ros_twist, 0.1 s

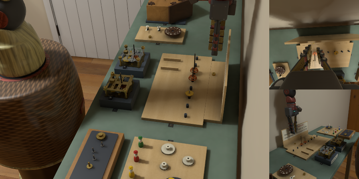R 659 99 117, -1 0 -100, -20 -98 1, 20. Camera 499 -851 744, -10 76 -64, 100 6 -8

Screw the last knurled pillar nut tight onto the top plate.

twist: {linear: {x: 0.004, y: 0.000, z: -0.148}, angular: {x: 0.00, y: 0.00, z: 0.00}}
gripper: {position: 0.020}
